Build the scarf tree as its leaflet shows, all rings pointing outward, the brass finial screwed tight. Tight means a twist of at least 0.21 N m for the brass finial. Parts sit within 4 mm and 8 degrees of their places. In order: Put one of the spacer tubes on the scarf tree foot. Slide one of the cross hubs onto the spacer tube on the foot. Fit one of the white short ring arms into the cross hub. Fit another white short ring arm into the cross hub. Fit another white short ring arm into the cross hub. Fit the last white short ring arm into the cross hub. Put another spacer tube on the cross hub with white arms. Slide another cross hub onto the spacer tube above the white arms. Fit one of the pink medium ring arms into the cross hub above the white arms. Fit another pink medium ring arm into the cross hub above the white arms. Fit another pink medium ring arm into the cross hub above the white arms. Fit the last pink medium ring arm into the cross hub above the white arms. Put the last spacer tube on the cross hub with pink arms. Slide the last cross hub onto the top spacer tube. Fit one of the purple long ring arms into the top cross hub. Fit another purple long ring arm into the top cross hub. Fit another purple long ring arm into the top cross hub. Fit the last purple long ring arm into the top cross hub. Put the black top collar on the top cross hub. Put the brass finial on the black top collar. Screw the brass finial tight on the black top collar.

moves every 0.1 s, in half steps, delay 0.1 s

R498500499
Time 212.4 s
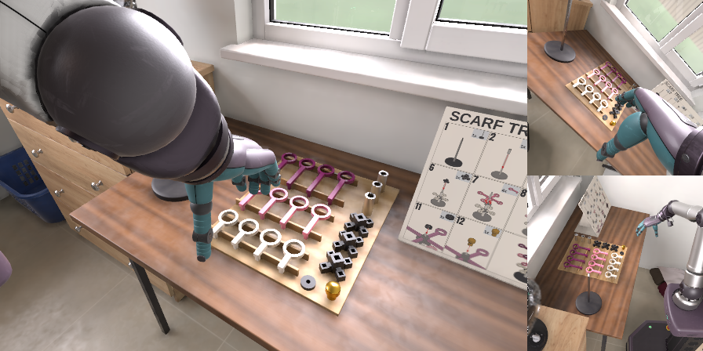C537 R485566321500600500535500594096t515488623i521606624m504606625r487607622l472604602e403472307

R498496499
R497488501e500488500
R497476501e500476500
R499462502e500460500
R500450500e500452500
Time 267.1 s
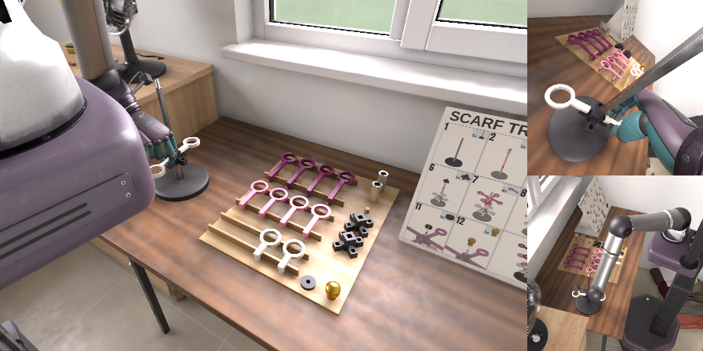C537 R432613419503600502588499453008t515534625i523557625m506558625r490543556l478542551e428484395

Rt500495500i501505500m500505500
R499492497t500494500i500508500m500507500r500500503l500499501
R499476493t500496500i500506500m500505500r500499504l501498505
R497454487500496500500r500499507l500499504
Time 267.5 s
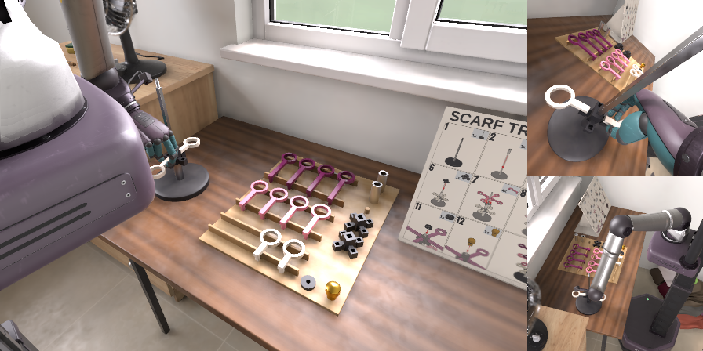C537 R432613419503600502588499453018t515530625i524562625m506563625r491541557l478541552e428484395

R501432476500482500500l500499503
R509422464500464500500r499500504l500500502e492408469
R523424460499438502500e490398459
R536432460499420502500r500500502l500500502e488400453
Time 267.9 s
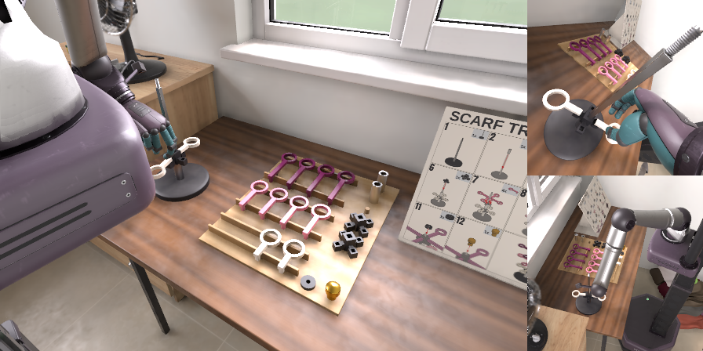C537 R432604417502600503592499461023t515528625i524566625m506565625r490540564l478540556e428474392

R546440463496406503500r500500502l500500502e493406449
R548444464496402503500
R548444464496402503500
R548444464497404501500l501500501
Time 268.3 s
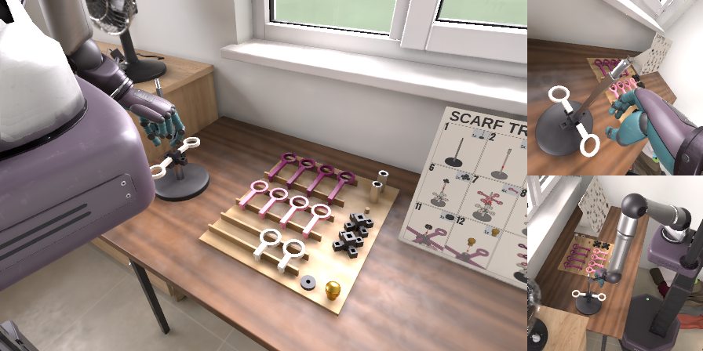C537 R439593411500600502599500510023t515528625i524566625m506565625r490540566l478540558e427457384

R545450465497408501500e488436449
R543456464496414500500e510448460
R544464462496418500500
R547472461496420500500l500499500
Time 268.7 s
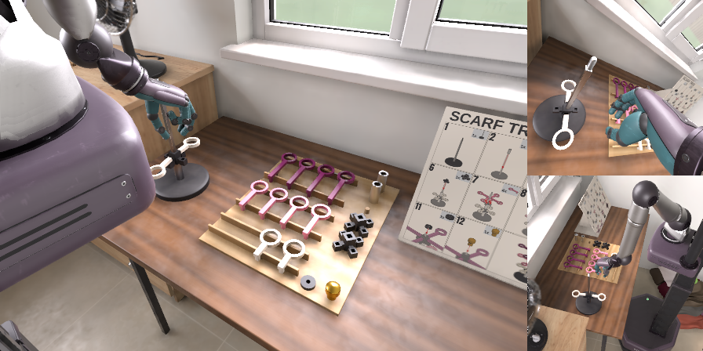C537 R447584405498600499580502560023t515528625i524566625m506565625r490540566l479540559e426445375

R550478460496420503500
R552484457496418503500
R557492451496416503500
R566506442495414502500
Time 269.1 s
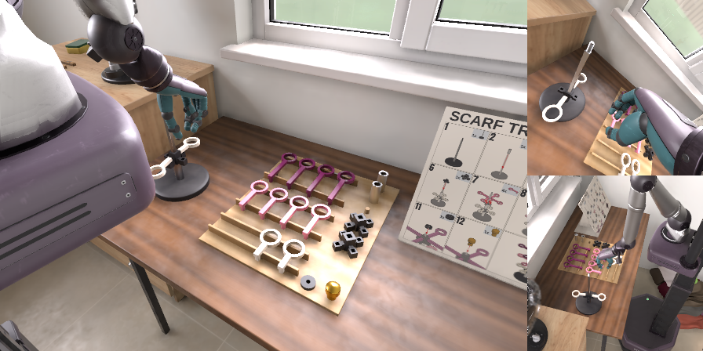C537 R455580399499600495544504590023t515528625i524566625m506565625r490540566l479539559e445440372

R575524433494414503500
R585544423492416503500
R594566414492418503500
R596582406493418501500
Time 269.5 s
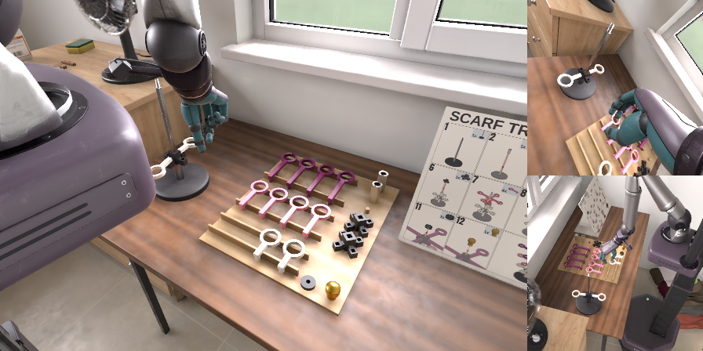C537 R467583388501600491496509600023t515528625i524566625m506565625r490540566l479539559e474442365

R594592405496418503500e650592449
R587596406500418504500e613598473
R574598410506416510500e586608495
R558598415509418514500
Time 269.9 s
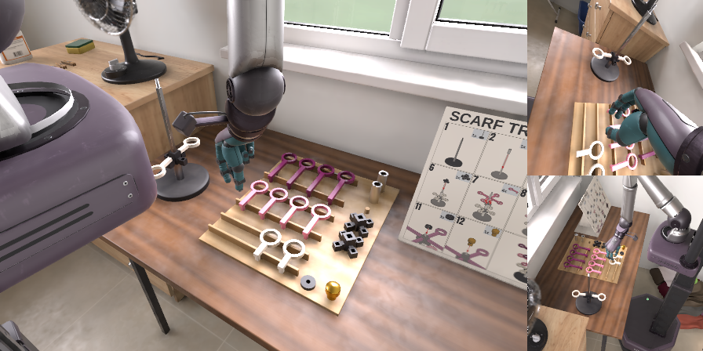C537 R483598373505599490451511587023t515528625i524566625m506565625r490540566l479539559e500456357

R539600428508430515500
R525598448505450512500
R511584470503470508500
R505564487
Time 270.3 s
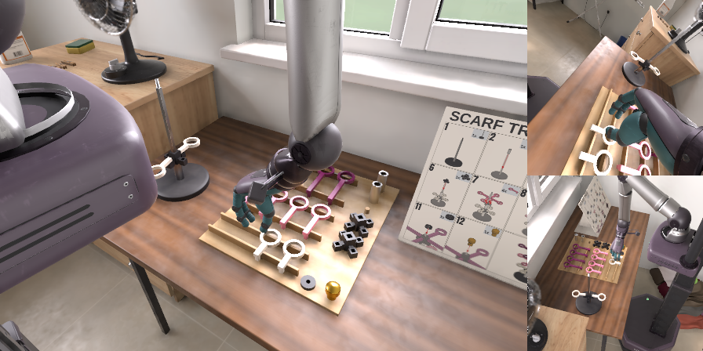C537 R491615361500600496420503559023t515528625i524566625m506565625r490540566l479539559e510476359

R500536496
R499516497
hold
hold
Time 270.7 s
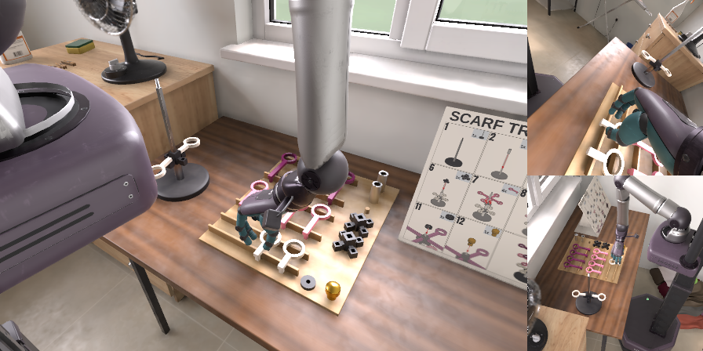C537 R492623359499600496416501555023t515528625i524566625m506565625r490540566l479539559e512485360

hold
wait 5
R499500502
hold
hold
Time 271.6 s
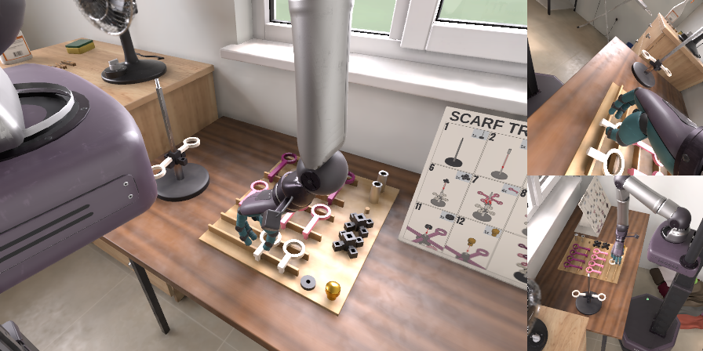C537 R492623359499600496416501555023t515528625i524566625m506565625r490540566l479539559e512485360

hold
R500510500502498501500
R502522501
R502530501
R502528501
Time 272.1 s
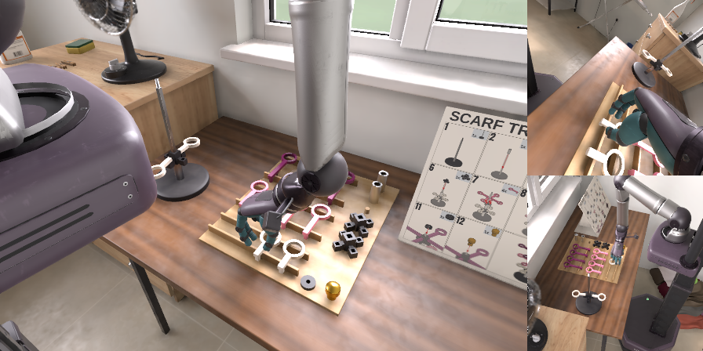C537 R492625360499600497416501554023t515528625i524566625m506565625r490540566l479539559e512487360

R500518500
R500508500
hold
hold
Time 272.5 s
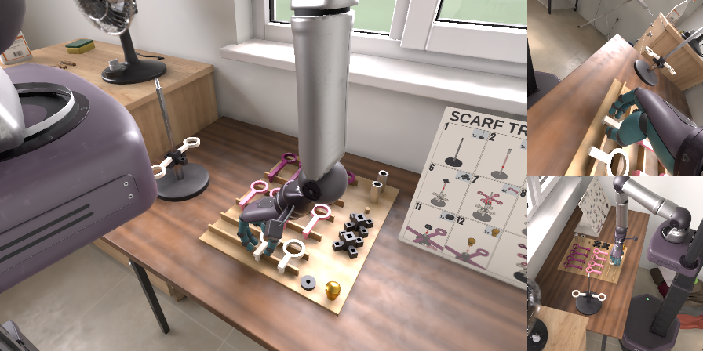C537 R492629360499600497416501554023t515528625i524566625m506565625r490540566l479539559e513490360

Rt500506500i499495500m500496500
hold
Ri500495500m500496500
Rt500506499i500495500m500496500
Rt500506499i500495500m500496500
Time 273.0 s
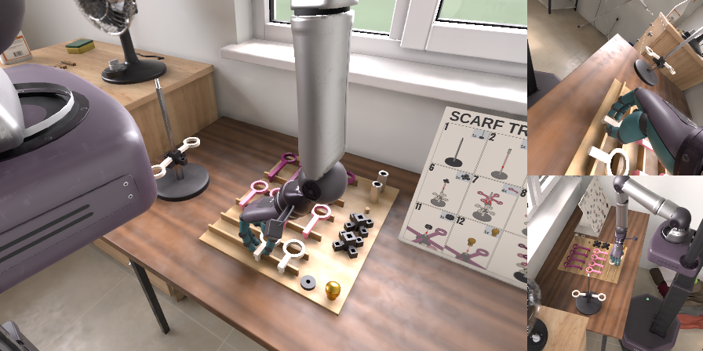C537 R492629360499600497416501554014t515532625i524561625m506562625r490540566l479539559e513490361

Rt500506500i500495500m500496501
Rt501500500i500499500m500498500
Rt501505498i499497499m500499499r500500499
Rt501511496i499495498m500496497r500500497l500501498
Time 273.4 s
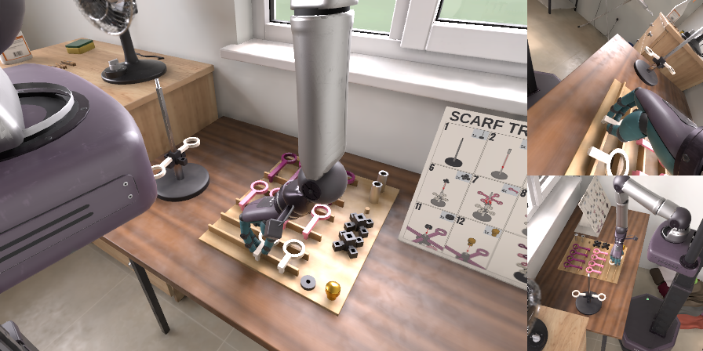C537 R492628360499600497416501554009t514534625i524558626m506559626r490540566l479539559e513490361

R499500497t502516494i499493497m500495497l501500497
Rt502514495i499493497r500500497l501501497
Rt502514495m500494497r500500497l501501498
Ri498492498r500500497l501501498
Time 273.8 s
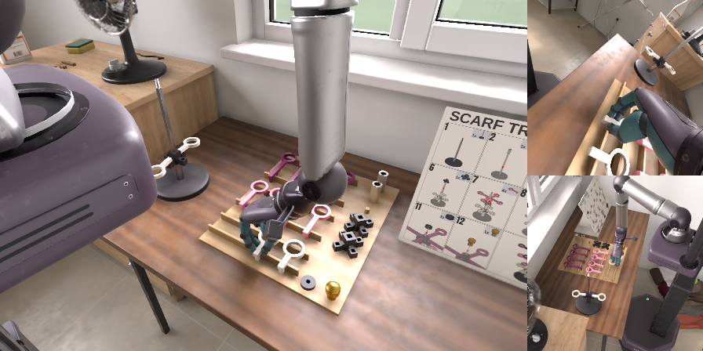C537 R492629360499600497416501554007t515536624i524558625m506559625r490540563l479539557e513490360

Rt502513496r500500497l500500498
hold
Rm499494498r500501497l500500498
R498486499
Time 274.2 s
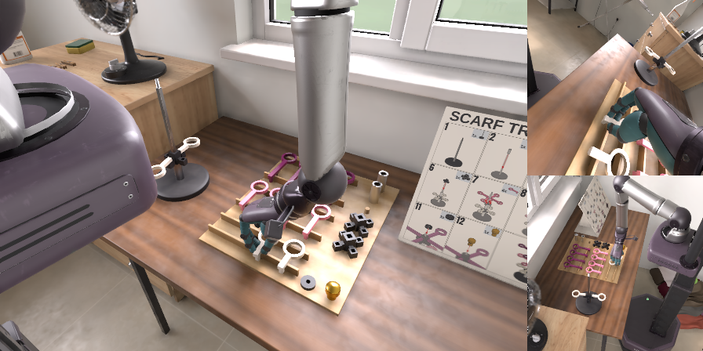C537 R492629360499600497416500554007t515536624i524557626m507558624r490540560l479540554e513490360

R498466499500498500500
R496440500499490497500r500501498l500501498
R489418499500474496500e464416517
R477400501502454492500
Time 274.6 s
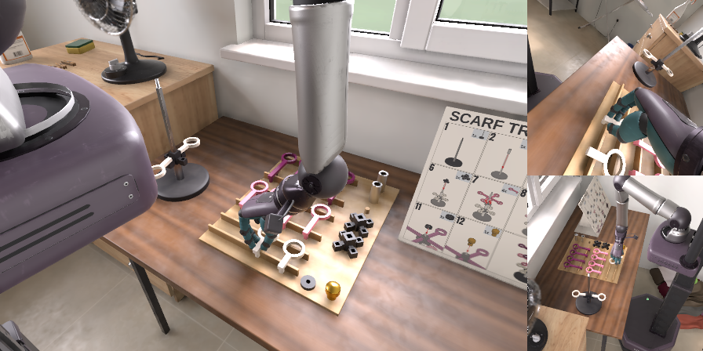C537 R492624360499600497415501553007t515535624i524557626m506558625r490541558l479540552e511486361

R461388505502434488500r499501499l500501499
R443382515504418484500
R422382529504410479500
R403390544507410479500
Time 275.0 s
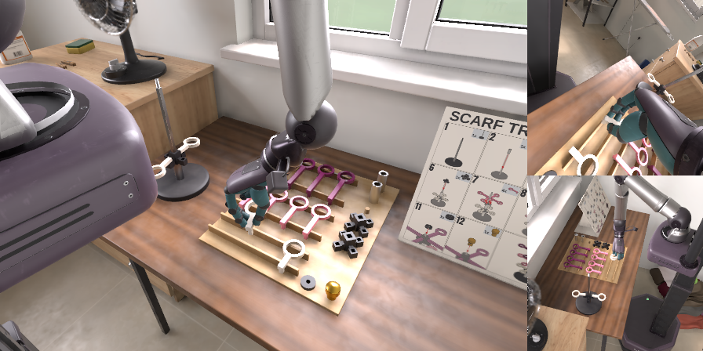C537 R487606361506600499403506522007t515535624i524557626m506558625r490542556l478542551e498467367

R386404558507416477500
R376422571510426476500
R371440580512436477500e335430500
R367458587514448478500e349452496
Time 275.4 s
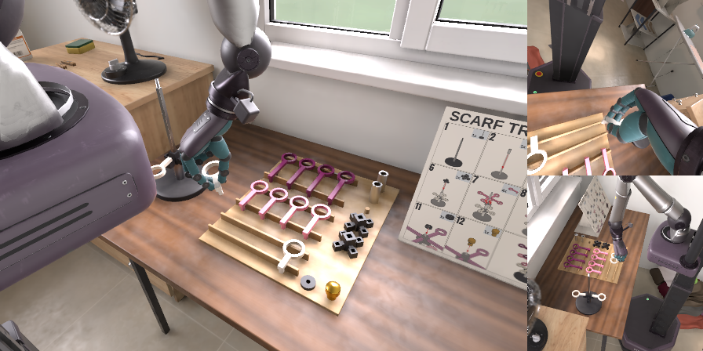C537 R470589371518598510406520474007t515535624i524557626m506558625r490542556l478542551e469447373

R365474592513456480500e358472496
R366484597514462482500
R367492600513464484500
R373500606511464488500
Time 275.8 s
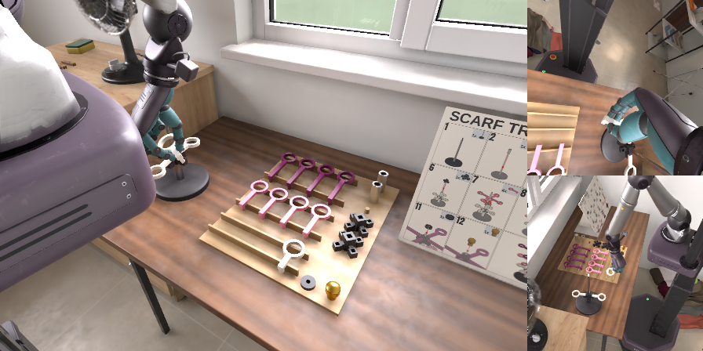C537 R448584387525594523420534450007t515535624i524557626m506558625r490542556l478542551e444441372

R379508611506462492500
R397522620495458502500
R421538630479454510500e420608562
R452554628467456517500e444644581
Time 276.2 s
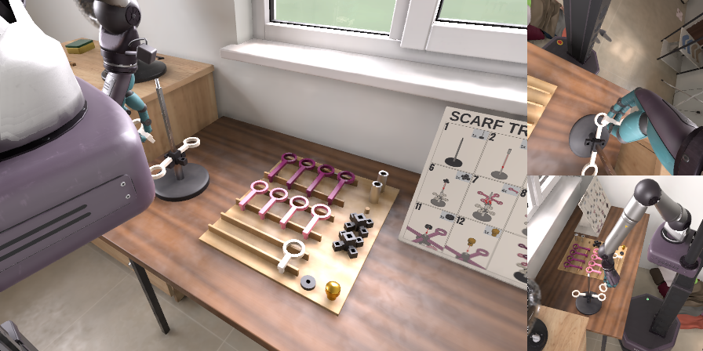C537 R427585407524592532435540435007t515535624i524557626m506558625r490542556l478542551e424446375

R481562614457460518500e466672588
R503566594454468519500e500684583
R520570569459474515500e515682566
R531572545469482513500e527664548
